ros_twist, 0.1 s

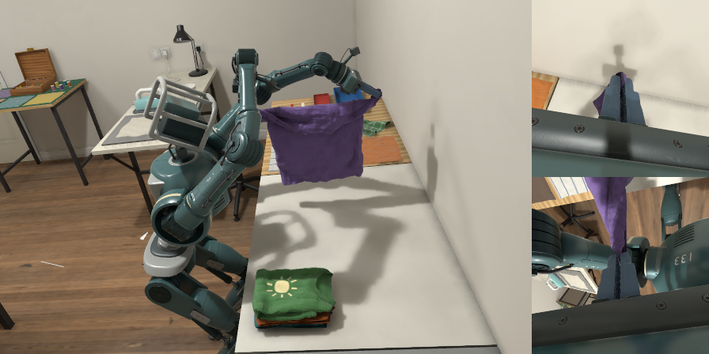R 251 128 433, -20 42 -88, -4 -91 -42, 3. L 688 135 427, 82 0 -57, 0 -100 0, 4. Base. Camera 474 -1207 950, -13 85 -51, 99 6 -14

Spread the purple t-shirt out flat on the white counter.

right_twist: {linear: {x: 0.000, y: 0.000, z: 0.000}, angular: {x: 0.00, y: 0.00, z: 0.00}}
right_gripper: {position: 0.005}
left_twist: {linear: {x: 0.000, y: 0.000, z: 0.000}, angular: {x: 0.00, y: 0.00, z: 0.00}}
left_gripper: {position: 0.000}
cmd_vel: {linear: {x: 0.000, y: -0.087}, angular: {z: 0.00}}
